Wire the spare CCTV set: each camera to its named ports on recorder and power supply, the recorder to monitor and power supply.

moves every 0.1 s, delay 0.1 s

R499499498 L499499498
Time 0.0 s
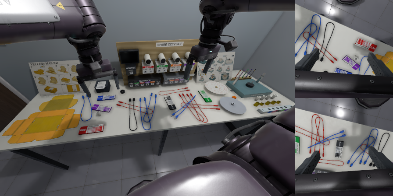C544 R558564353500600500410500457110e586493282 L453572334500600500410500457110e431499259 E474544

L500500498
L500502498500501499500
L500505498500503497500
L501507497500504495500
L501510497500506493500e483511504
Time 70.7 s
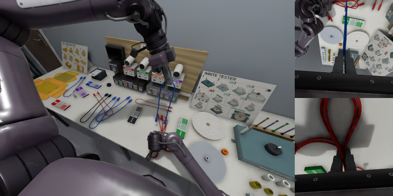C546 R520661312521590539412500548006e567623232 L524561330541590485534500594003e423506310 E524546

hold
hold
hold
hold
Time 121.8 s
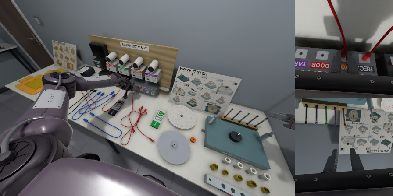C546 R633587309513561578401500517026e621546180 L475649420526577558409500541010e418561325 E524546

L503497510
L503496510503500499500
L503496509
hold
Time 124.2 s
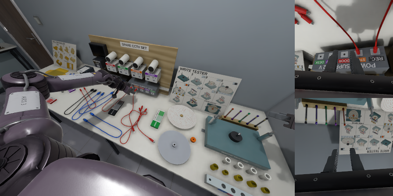C546 R633587309513561578401500517026e620546179 L472638397547579539437499578018e399553312 E524546

L497495470498519502500
L497495470498518502500
L497496471499518502500
L497497471499519502500
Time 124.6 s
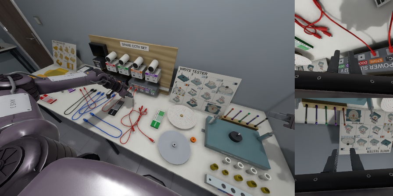C546 R633587309513561578401500517026e621546179 L470636384554581522462499593018e395552308 E524546

L497497471499519502500
L497497471499518502500
L497498471499518502500
L497499472500519502500e501496500
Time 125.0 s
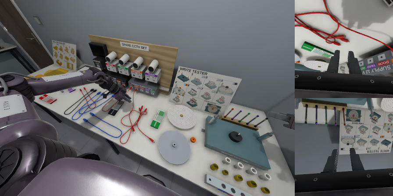C546 R633587309513561578401500517026e621546180 L469635371555583506490500599018e393551306 E524546

L497499473500519501500e503494501
L498499474500518501500
L498499475500518502500
L498500476500519502500
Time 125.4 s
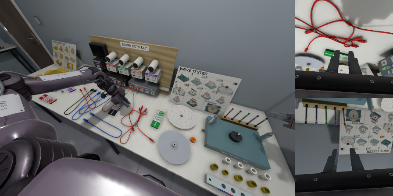C546 R633587309513561578401500517026e621546180 L468635360553584490519499598018e393549306 E524546

L498501478500519502500
L499502479500518502500
L500502480501518501500
L500502480501519501500
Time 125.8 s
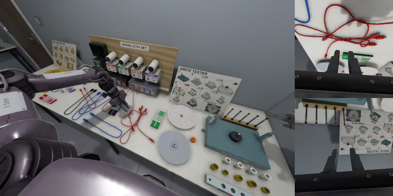C546 R633587309513561578401500517026e621546180 L467636351546586477546499589018e395548308 E524546

L499503481500519501500
L500504482500518502500
L500505483501518502500
L501505484502518501500
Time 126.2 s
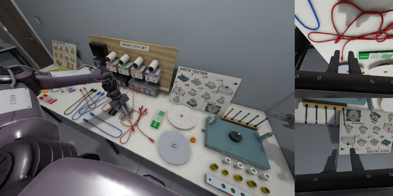C546 R633587309513561578401500517026e621546180 L467638343535587466569500572018e399547312 E524546

L501506484501518501500
L502507484501519501500
L502508485502519501500
L502509486502518501500
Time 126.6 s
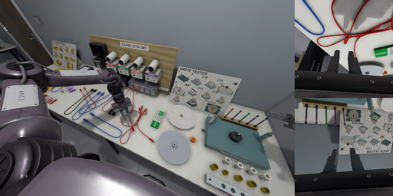C546 R633587309513561578401500517026e620546180 L468641336523588459587500549018e404546317 E524546

L501509487502518501500
L501510487502518501500
L502510487502518501500
L502510487502518500500
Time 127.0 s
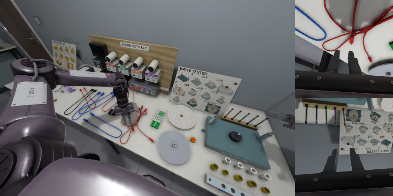C546 R633587309513561578401500517026e620546180 L469646331510590457597500523018e411545321 E524546

L501511488502518500500
L501511488501518500500
L501510489501517500500
L501509491502515500500
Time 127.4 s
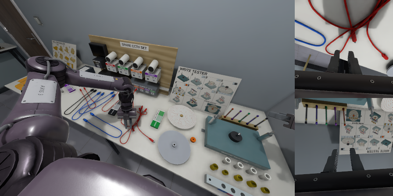C546 R633587309513561578401500517026e620546179 L470651326498591458600500495018e417546324 E524546

L501507493502511500500
L501505494501508500500
hold
hold
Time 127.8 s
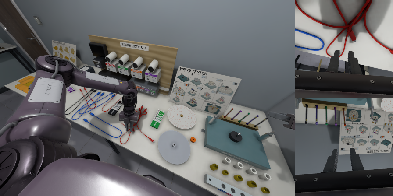C546 R633587309513561578401500517026e620546180 L471653324493591460598500482018e420546326 E524546

hold
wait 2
L498500500
hold
hold
